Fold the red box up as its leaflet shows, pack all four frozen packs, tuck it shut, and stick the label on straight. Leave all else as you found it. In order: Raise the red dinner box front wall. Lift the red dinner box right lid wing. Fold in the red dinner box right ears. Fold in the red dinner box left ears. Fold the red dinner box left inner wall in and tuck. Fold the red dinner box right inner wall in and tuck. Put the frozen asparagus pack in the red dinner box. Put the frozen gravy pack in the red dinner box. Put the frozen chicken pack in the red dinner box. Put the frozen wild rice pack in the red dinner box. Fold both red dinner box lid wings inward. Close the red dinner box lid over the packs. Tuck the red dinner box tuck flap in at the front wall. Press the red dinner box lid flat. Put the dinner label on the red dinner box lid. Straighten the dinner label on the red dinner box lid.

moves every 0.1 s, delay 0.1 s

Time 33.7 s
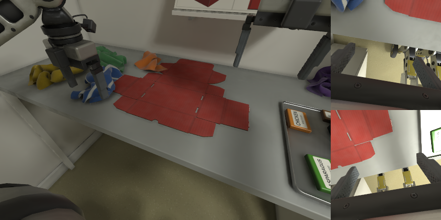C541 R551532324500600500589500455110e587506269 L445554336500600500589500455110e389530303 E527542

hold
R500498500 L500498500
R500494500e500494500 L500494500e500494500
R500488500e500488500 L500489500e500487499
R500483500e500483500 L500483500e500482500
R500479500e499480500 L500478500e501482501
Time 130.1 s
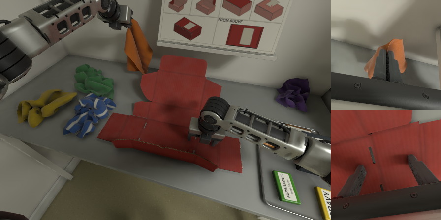C548 R532625325503599513597500476080e590570277 L457554423516559579598502479002e419531315 E509549

hold
hold
hold
hold
hold
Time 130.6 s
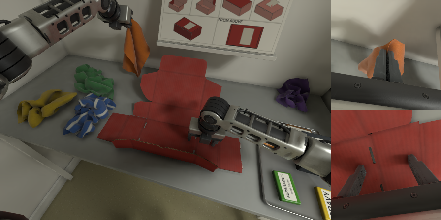C548 R532625325503599513597500476080e590570277 L457554423516559579598502479002e419531315 E509549

hold
hold
hold
hold
hold
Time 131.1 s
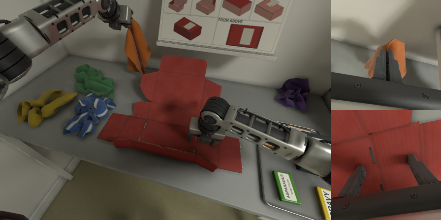C548 R532625325503599513597500476080e590570277 L457554423516559579598502479002e419531315 E509549

hold
hold
hold
hold
hold
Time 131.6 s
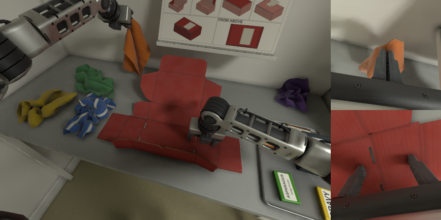C548 R532625325503599513597500476080e590570277 L457554423516559579598502479002e419531315 E509549

hold
hold
hold
hold
hold
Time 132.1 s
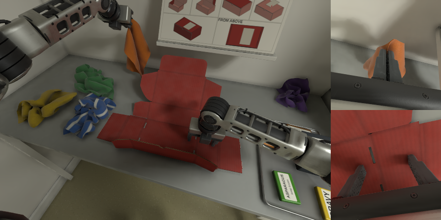C548 R532625325503599513597500476080e590570277 L457554423516559579598502479002e419531315 E509549

hold
L502516499500501500500
L503531496
L501537495500501499500
L501535496
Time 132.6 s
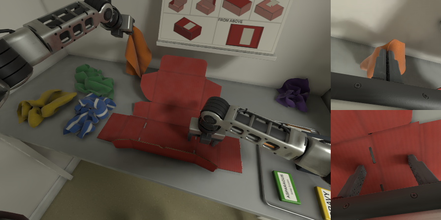C548 R532625325503599513597500476080e590570277 L458564421517559579597502478002e417537313 E509549

L500535498500501499500
L499535499
L497536501500501499500
L497536501500502499500
L497535501e503510498
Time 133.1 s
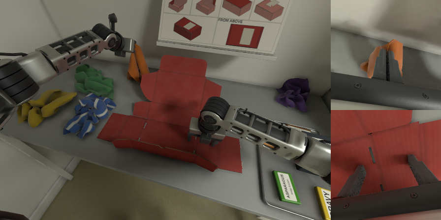C548 R532625325503599513597500476080e590570277 L457583420520558579597500475002e417545311 E509549

L497535501499501499500
L497535501500501499500
L497536501
L498535500501501499500
L498535499501501499500
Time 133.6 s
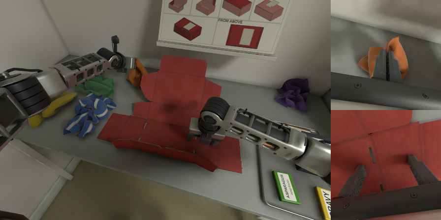C548 R532625325503599513597500476080e590570277 L456602420522557579596499474002e421553310 E509549

L497535499501501499500
L498533498501500499500
L499521499501500500500
hold
hold
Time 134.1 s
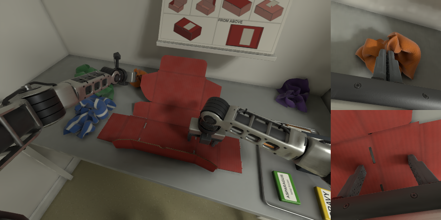C548 R532625325503599513597500476080e590570277 L455614419524555580596498473002e425559309 E509549

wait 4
L501501501
hold
L500502501
hold
L500502501500500500538
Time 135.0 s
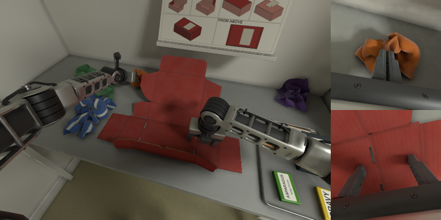C548 R532625325503599513597500476080e590570277 L455614418524556580596498473002e425558309 E509549

hold
hold
hold
hold
hold
L500500500
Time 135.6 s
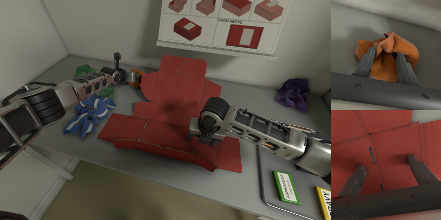C548 R532625325503599513597500476080e590570277 L455614418524555580596498473040e425559309 E509549

L498493493499500500500
L495485484e464494490
L492480480499500500500
L492479477497500500510
L488474467489501501500
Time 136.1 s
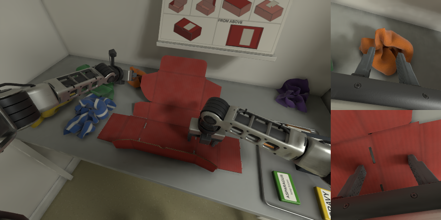C548 R532625325503599513597500476080e590570277 L452605410523557579596498473045e409556304 E509549

L482470455481503502516
L480474447477504502500
L483483445476504503507
L494491443478502504500
L507498440482501505508e484486488
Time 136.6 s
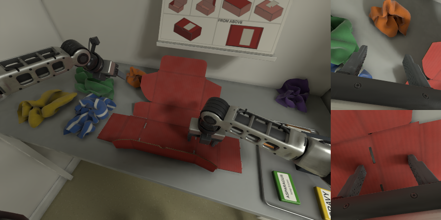C548 R532625325503599513597500476080e590570277 L444593381522583551595492471068e390543294 E509549

L522501438483500505500e492489495
L533502438484499505504
L539503444485499505500
L541505452487500505500
L544509458490500505500
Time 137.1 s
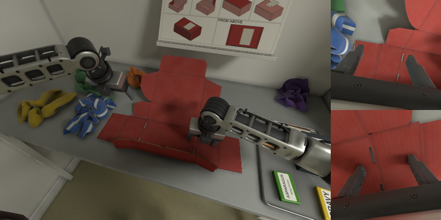C548 R532625325503599513597500476080e590570277 L461593350513595528597494475080e392541297 E509549

L547514461492500506500
L551520465492500506500
L551524470493499505500e547517524
L536533480e534517513
L518541491e518518502
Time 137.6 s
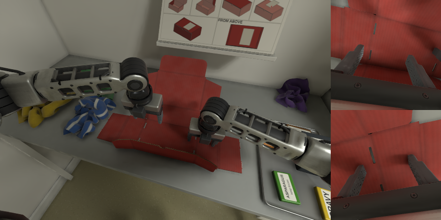C548 R532625325503599513597500476080e589570277 L485605332504598517597500476080e412549308 E509549

L509545496
L508543496
L506532497
R500509500500499501474 L502521500
R501493500501499504500 L500516501
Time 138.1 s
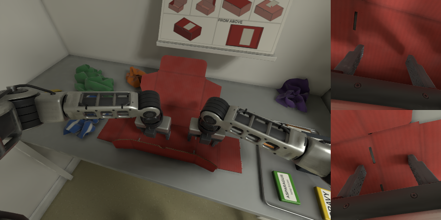C548 R532625325503599513597500476075e590570277 L489624330504598517597500476080e417558306 E509549

R504475501502499508462 L500514501
R518464506504498516500 L499510500
R533467510505497523483
R543474515506496525500
R545480519506496525490
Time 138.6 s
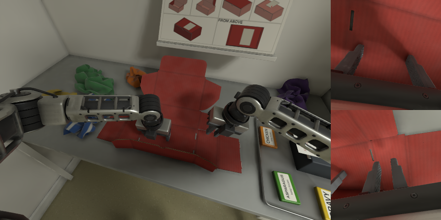C548 R545610328471594520593532482020e608563264 L489625330504598517597500476080e417559306 E509549

R538491525506496526500
R528501530507496527490
R520511532507497525500
R514518533506497522500
R510519527505498517500
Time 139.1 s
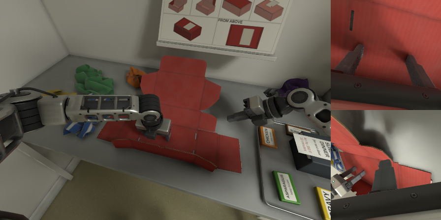C548 R560611344431567526568573493000e608567259 L489625330504598517597500476080e417559306 E509549

R505511514503499509500
R501504504
hold
hold
hold
